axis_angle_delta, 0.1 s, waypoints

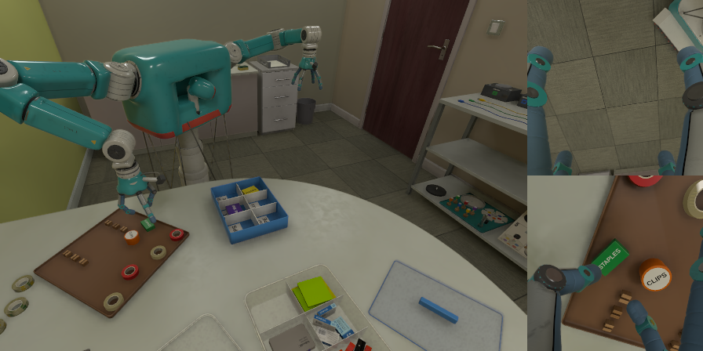R 268 -433 94, 0 0 -100, -21 -98 0, 37, tips 0 -25 123, 93 0 112, 0 25 123, -95 0 110. L 363 455 275, 0 0 -100, 0 -100 0, 126, tips 0 73 123, 73 0 123, 0 -73 123, -73 0 123. Base. Camera 937 -741 645, -47 68 -56, 82 57 0

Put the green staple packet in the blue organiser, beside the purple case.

right position: 0.0 0.0 -0.1; rotation: 0.32 -0.09 0.94 0.9; gripper: 3.7; thumb: 0.0 0.0 -0.1; index: 0.4 0.0 -0.3; middle: 0.0 0.0 0.0; ring: -0.1 0.0 -0.1
left position: 0.1 0.0 0.0; rotation: -0.52 0.82 -0.23 0.1
base: 0.0 0.0 0.0
